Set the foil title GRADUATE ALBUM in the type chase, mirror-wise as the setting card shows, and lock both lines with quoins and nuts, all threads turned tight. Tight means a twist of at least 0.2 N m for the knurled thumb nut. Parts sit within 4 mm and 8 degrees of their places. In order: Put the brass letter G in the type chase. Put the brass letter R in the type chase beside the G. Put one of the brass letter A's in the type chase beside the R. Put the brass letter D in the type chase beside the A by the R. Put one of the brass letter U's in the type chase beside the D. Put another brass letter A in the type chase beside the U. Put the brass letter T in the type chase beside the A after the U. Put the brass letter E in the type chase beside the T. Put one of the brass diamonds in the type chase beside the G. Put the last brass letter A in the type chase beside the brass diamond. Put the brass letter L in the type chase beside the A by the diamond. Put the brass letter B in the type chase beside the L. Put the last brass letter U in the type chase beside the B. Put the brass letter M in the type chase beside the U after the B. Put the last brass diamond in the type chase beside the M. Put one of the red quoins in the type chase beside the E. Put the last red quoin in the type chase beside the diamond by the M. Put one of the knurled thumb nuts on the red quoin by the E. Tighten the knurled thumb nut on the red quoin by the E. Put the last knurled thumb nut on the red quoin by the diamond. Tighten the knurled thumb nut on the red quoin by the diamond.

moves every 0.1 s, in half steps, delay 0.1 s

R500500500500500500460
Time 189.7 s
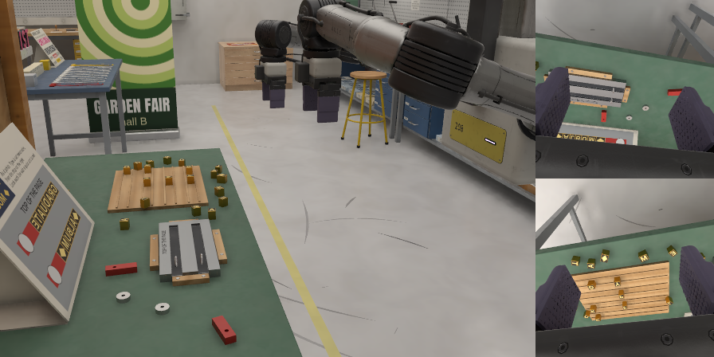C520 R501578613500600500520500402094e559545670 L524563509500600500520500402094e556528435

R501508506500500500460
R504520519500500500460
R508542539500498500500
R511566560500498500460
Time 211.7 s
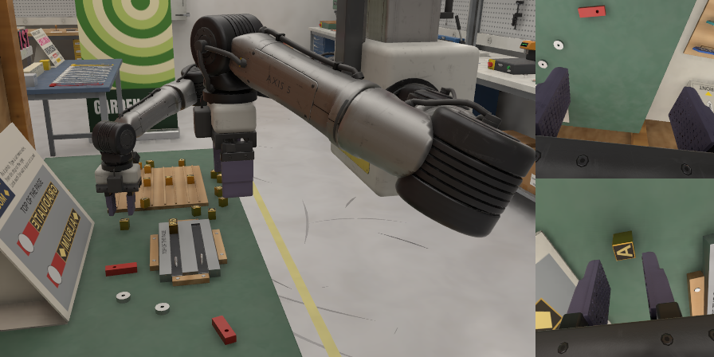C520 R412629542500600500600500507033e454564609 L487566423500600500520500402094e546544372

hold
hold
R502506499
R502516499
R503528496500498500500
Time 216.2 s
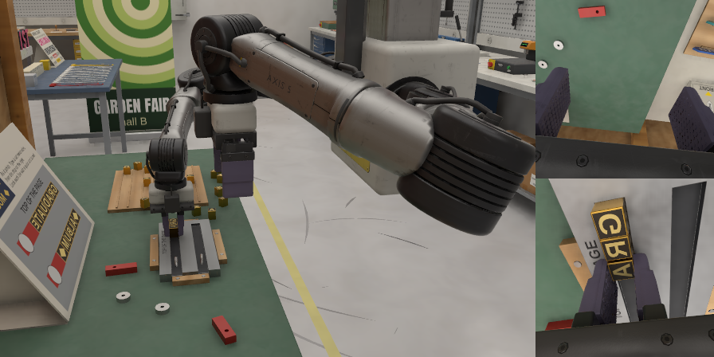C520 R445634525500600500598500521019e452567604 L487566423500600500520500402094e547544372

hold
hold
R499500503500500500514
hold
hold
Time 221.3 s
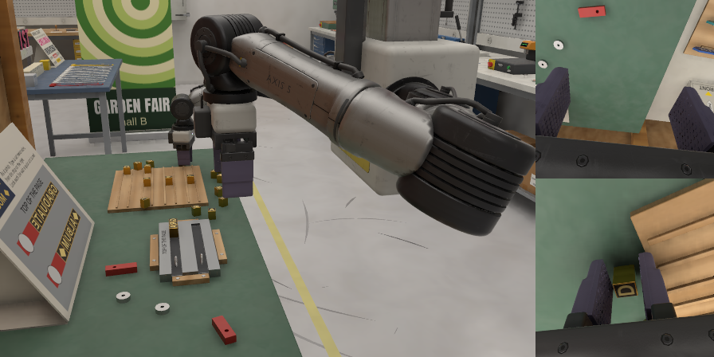C520 R430637662500600500497500400024e506561665 L487566423500600500520500402094e547544372

hold
hold
R500492500
R500476500
R500458496
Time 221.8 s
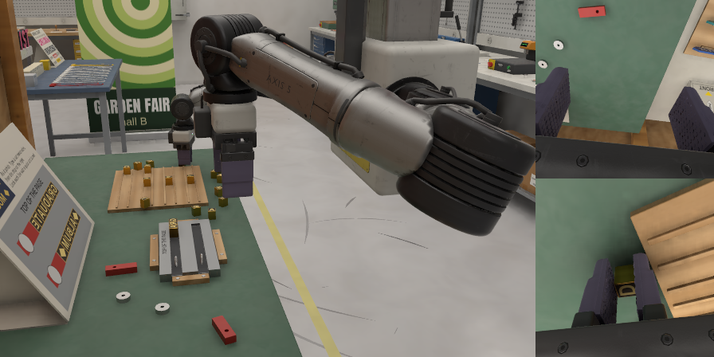C520 R430636662500600500497500400019e507560665 L487566423500600500520500402094e547544372

R502442487500502500500
R504444459500508500500
R509464422500516500500
R513484387500522500500
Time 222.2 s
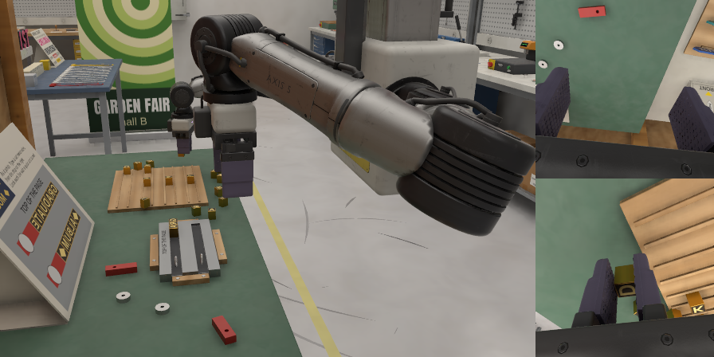C520 R431626658500600501494501400019e510559666 L487566423500600500520500402094e547544372

R514496373499528498500e480496493
R515500368499532498500e466496489
R515500370500536500500e461500483
R515502370500538500500e454502480
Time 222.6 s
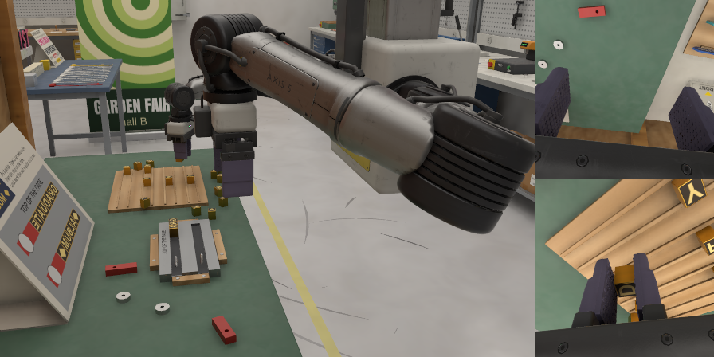C520 R434624628500600501471501404019e504558664 L487566423500600500520500402094e547544372

R516502372497538499500e445504471
R516500372497540499500e440502467
R516500372500542500500e434506459
R514500373500542500500e425504448
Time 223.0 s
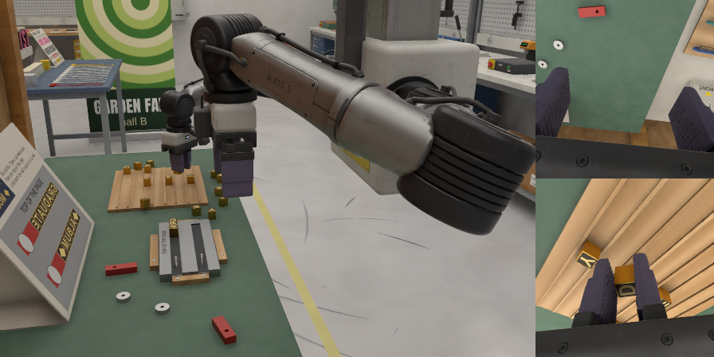C520 R437624604500600501447501415019e494559659 L487566423500600500520500402094e547544372

R516500372498542501500
R515500375498542501500
R514500373500540500500
R516500372499540498500e424506417
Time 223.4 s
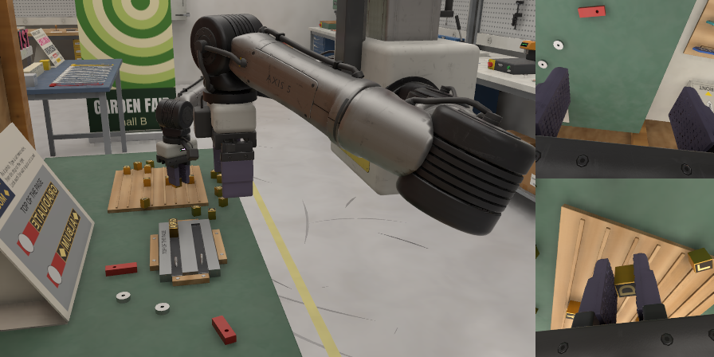C520 R440624577500600501424500435019e478561647 L487566423500600500520500402094e547544372

R515500370498538501500 Le502500499
R515500370498536501500
R515500368500534500500
R516504372500530500500
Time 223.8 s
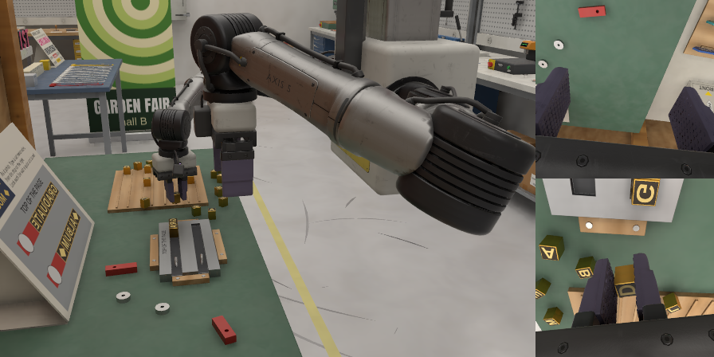C520 R443625545500600501407500462019e458563620 L487566423500600500520500402094e547544372

R514502382498524501500
R513510408498518501500
R507516443500512500500
R504514475
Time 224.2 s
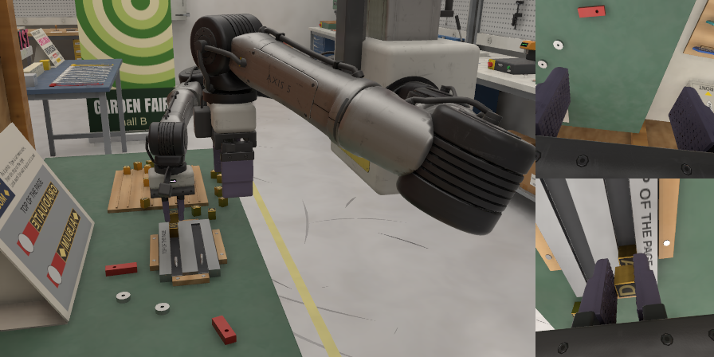C520 R446626524500600500403500477019e452566604 L487566423500600500520500402094e547544372

R501508493
hold
hold
hold
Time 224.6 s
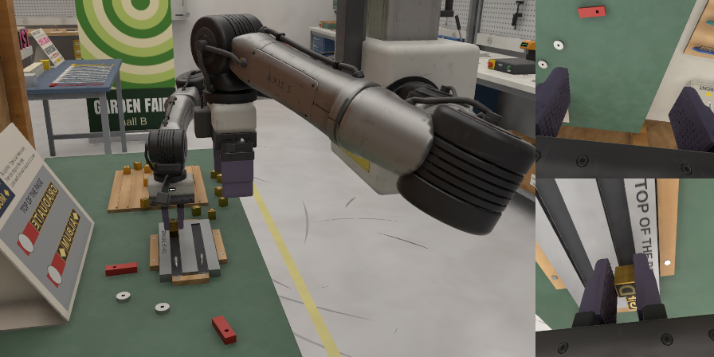C520 R446628520500600501402500479019e452568600 L487566423500600500520500402094e547544372

R500506500
R500512500498502501500
R500518500
R500520500
R500520500
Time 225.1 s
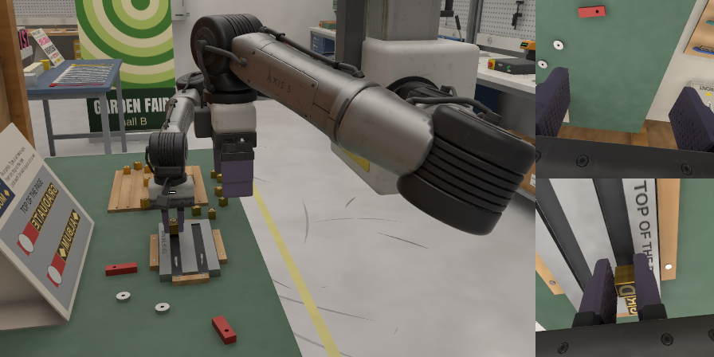C520 R446630520500600500402500480019e452569601 L487566423500600500520500402094e547544372

R498514501
R498508501
R497504504
R498504505
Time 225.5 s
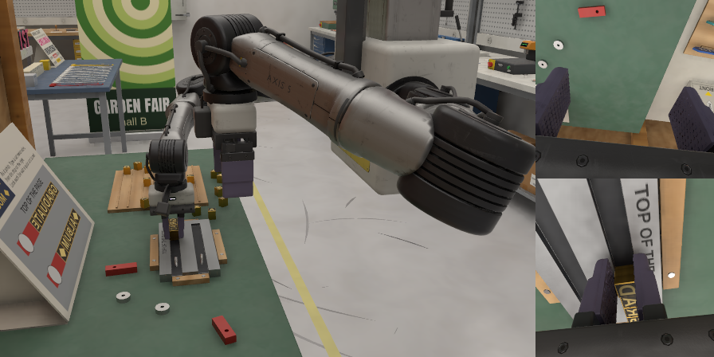C520 R446634520500600500402500480019e452571600 L487566423500600500520500402094e547544372

R498502505
hold
hold
hold
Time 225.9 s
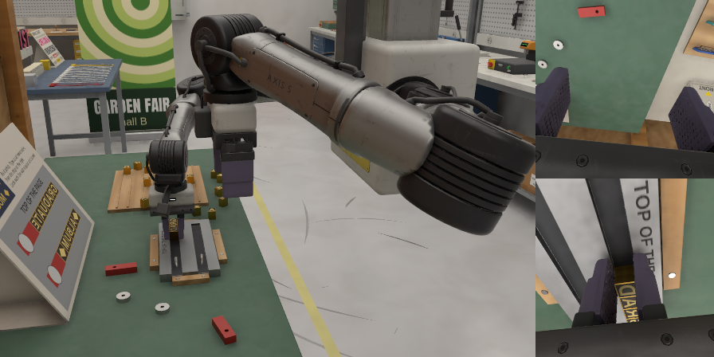C520 R446634521500600500402500480019e452572601 L487566423500600500520500402094e547544372

R499500503500500500514
hold
hold
hold
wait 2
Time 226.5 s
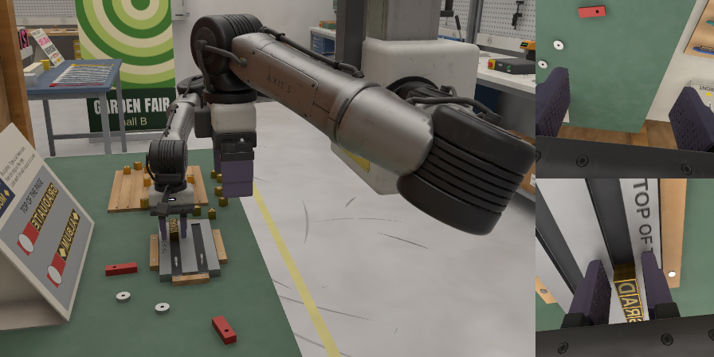C520 R446634521500600500402500480033e452572601 L487566423500600500520500402094e547544372

R500490500
R498474505e497478504
R489466529500504500500
R473470566500510500500
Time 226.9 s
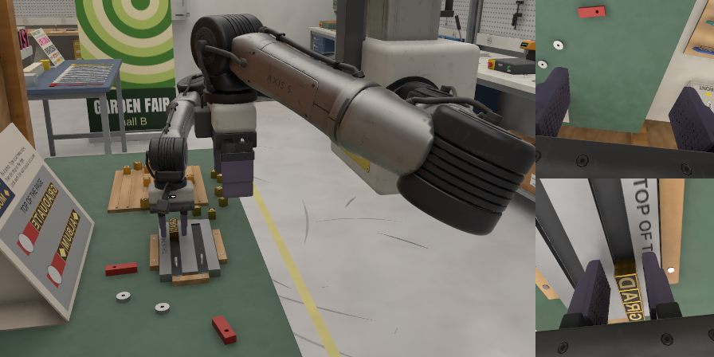C520 R446632522500600500402500480033e452569602 L487566423500600500520500402094e547544372

R459480603502514499500
R452492623502518499500e540486599
R450498631500524500500e549484603
R448500632500526500500e553490594
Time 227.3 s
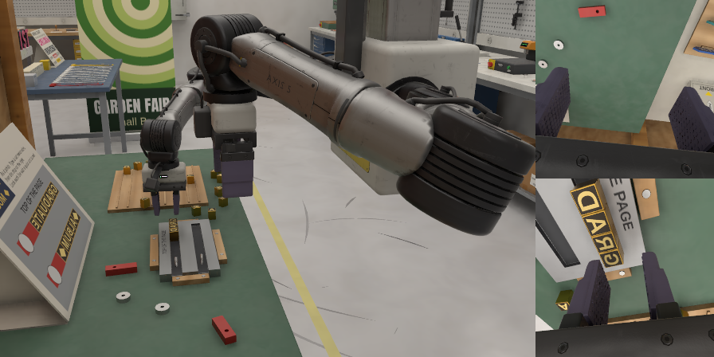C520 R438627541500600500401500490033e458566619 L487566423500600500520500402094e547544372

R448500632500526500500e553490583
R448500632500528500500e552488572
R448500632502530499500
R447500631502532499500
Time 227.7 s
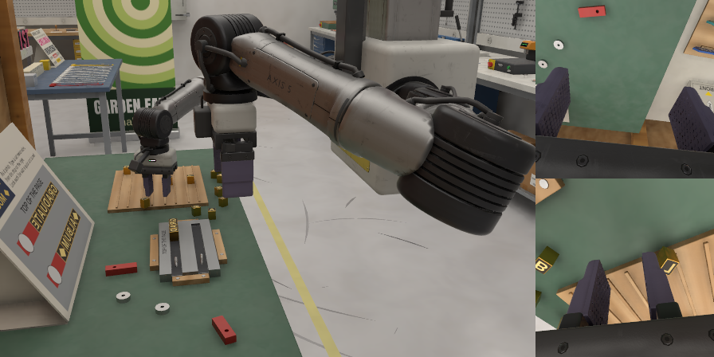C520 R427627570500600500401500510033e470563638 L487566423500600500520500402094e547544372

R448500632501532502500
R450500631501530502500
R450500631500530500500e525492525
R447500631500528500500
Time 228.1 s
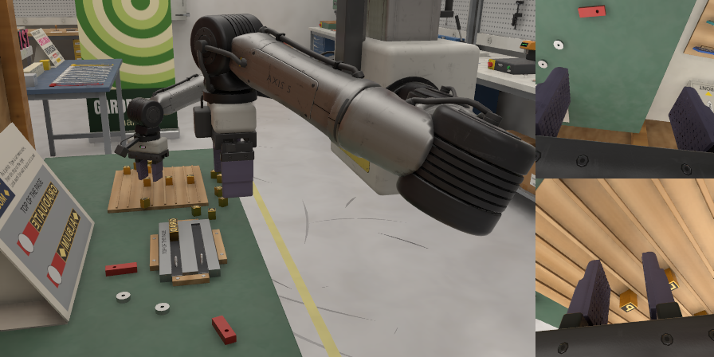C520 R416627599500600500406500533033e479563648 L487566423500600500520500402094e547544372

R445500631503526501500
R448502632503526501500
R449500630500524500500
R453500620500518500500
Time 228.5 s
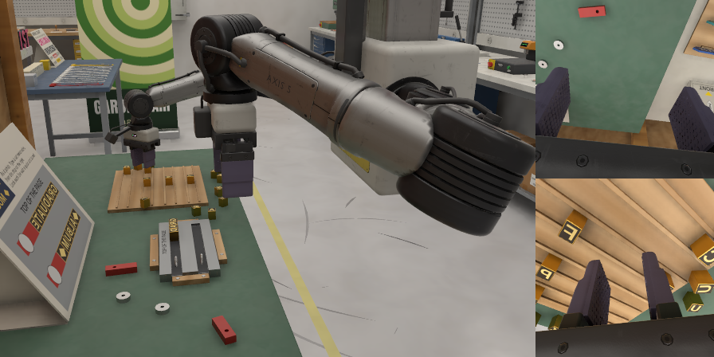C520 R403627631501600500416501554033e480563649 L487566423500600500520500402094e547544372

R460500596503512501500e474502473
R472504564503508501500
R484502532
hold
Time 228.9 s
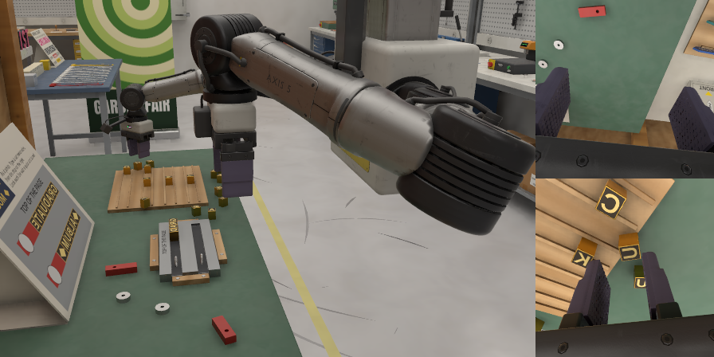C520 R397627649501600500421501561033e476564645 L487566423500600500520500402094e547544372

R498502501
hold
hold
hold
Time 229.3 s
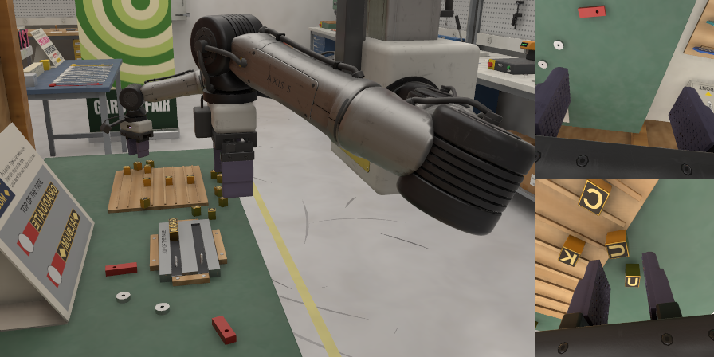C520 R396627651501600500421500561033e475564644 L487566423500600500520500402094e547544372

R503506496
R504514495
R505526497500502500500
R503532498
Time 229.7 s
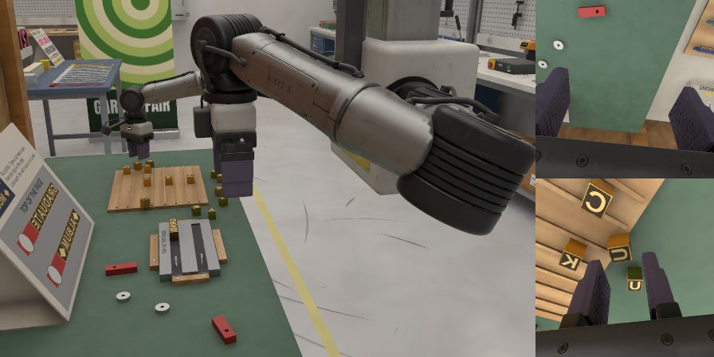C520 R397630650501600500421500561033e476566644 L487566423500600500520500402094e547544372

R501528497
R501518497
R500508500
hold
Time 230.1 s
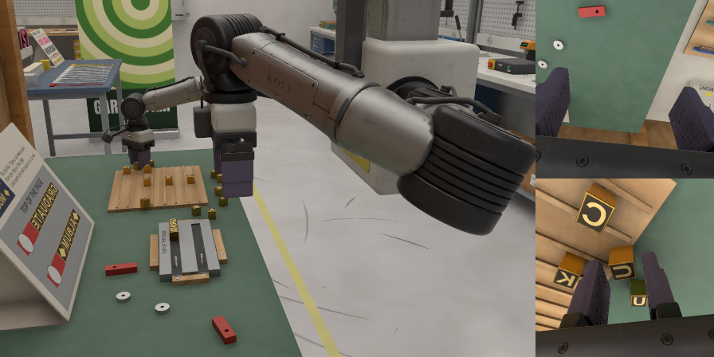C520 R397635650501600500421500561033e475567643 L487566423500600500520500402094e547544372

hold
hold
R500500500500500500477
hold
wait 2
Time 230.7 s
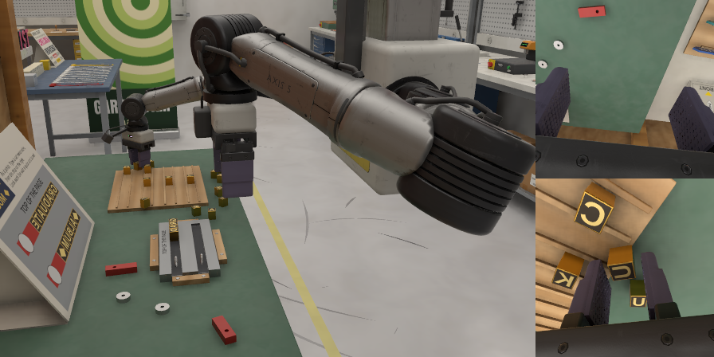C520 R397635650501600500421500561027e475568643 L487566423500600500520500402094e547544372

hold
hold
R500492500
R500476500
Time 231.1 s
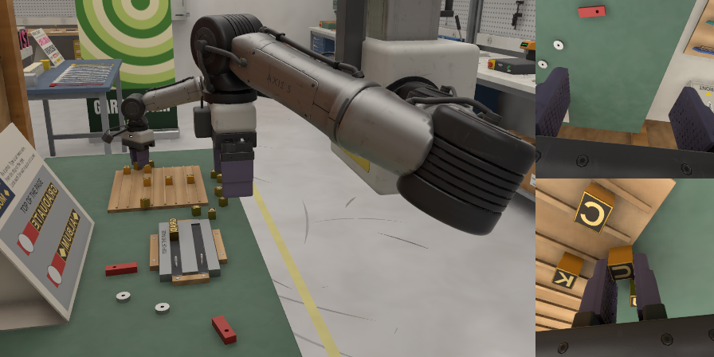C520 R397635650501600500421500561019e475568643 L487566423500600500520500402094e547544372

R504460491498494501500
R509450475498484501500
R520458450500468500500
R529474422500450500500e523480524
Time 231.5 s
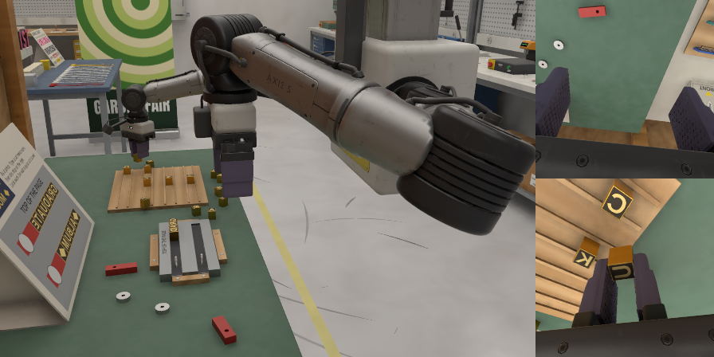C520 R398626646500600500416500554019e478564646 L487566423500600500520500402094e547544372

R537492406500440500500e520488519
R538498403499434498500e513492511
R535500407499430498500
R533500411500426500500
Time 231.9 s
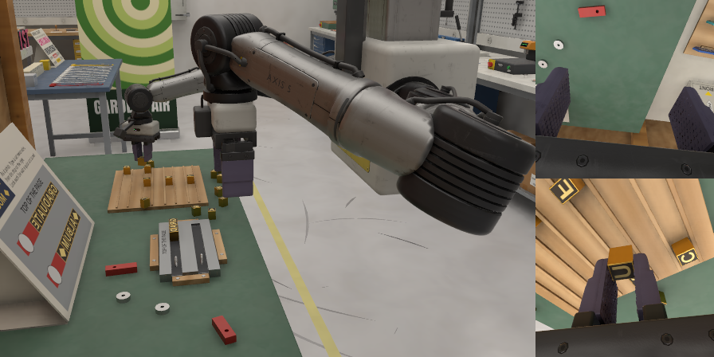C520 R406624627500600500401500512019e482561650 L487566423500600500520500402094e547544372

R532500413500424500500
R531502416499424498500
R532500418499422498500
R531500421500422500500e487494489
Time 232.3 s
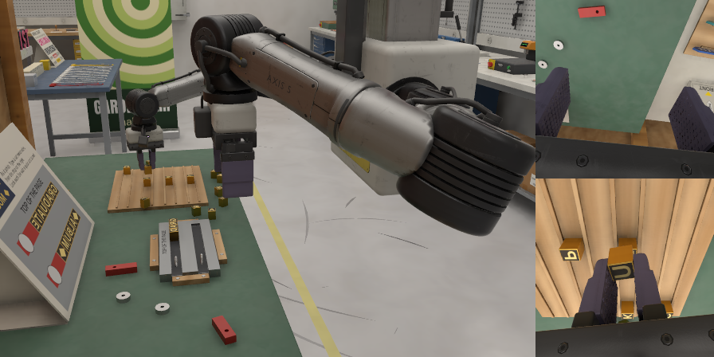C520 R413624608500600500410500456019e482562650 L487566423500600500520500402094e547544372

R530500423500422500500
R528500423499422498500
R528500423499422498500
R529500424500420500500
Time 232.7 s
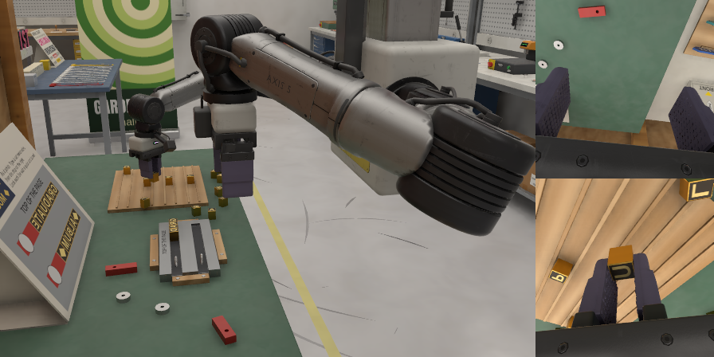C520 R419624591500600500450500413019e478561647 L487566423500600500520500402094e547544372

R530500426500420500500e473496472
R529500424499420498500
R528498423500422500500
R530498423500422500500
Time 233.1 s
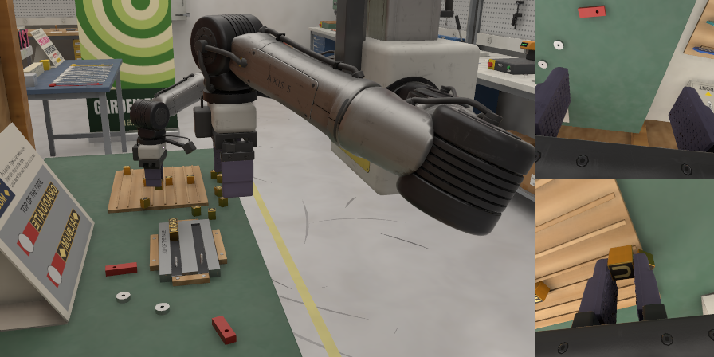C520 R425624575500600500508500400019e472561641 L487566423500600500520500402094e547544372

R530498423500422500500
R529500422500422500500
R529500420500422500500e465496451
R530500419499424498500e465494446
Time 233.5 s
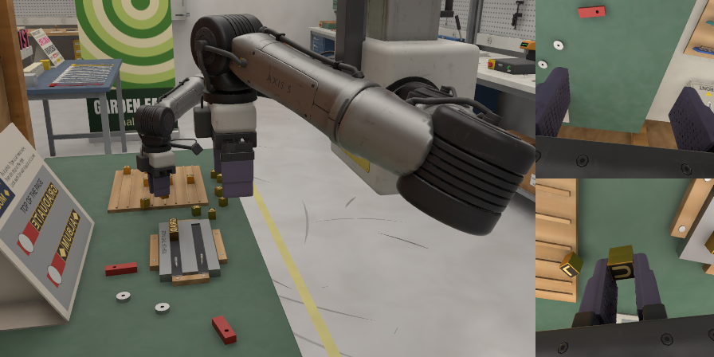C520 R432624558499600500562501422019e466562632 L487566423500600500520500402094e547544372

R531498416499426498500e466496443
R535500414500426500500
R535500412500428500500
R535500407500430500500
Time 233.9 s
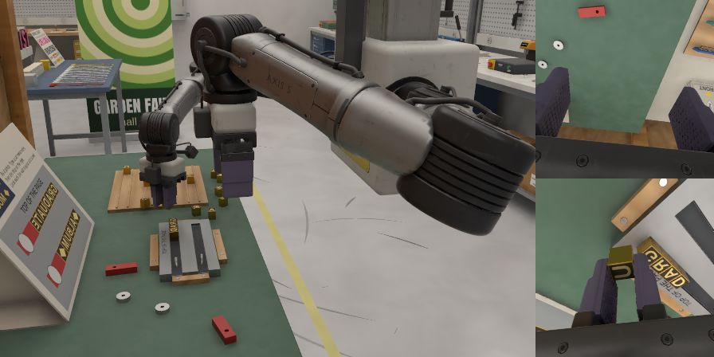C520 R439624539500600500595500467019e458562619 L487566423500600500520500402094e547544372

R535500407500438500500
R534504412500446500500e476502420
R527510430500458500500e483502432
R517516456498474501500
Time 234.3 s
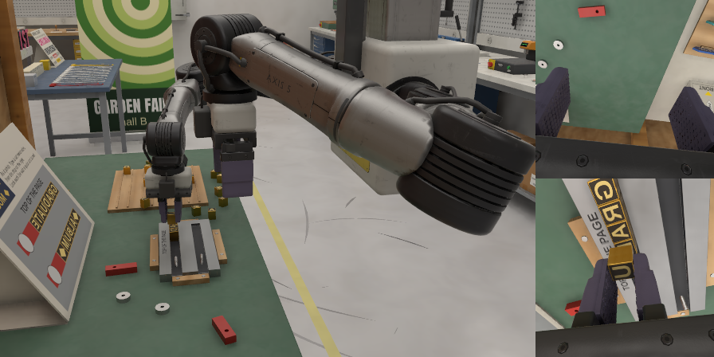C520 R446625520500600500599500512019e451563602 L487566423500600500520500402094e547544372

R509514479498488501500
R503508494500496500500
hold
hold
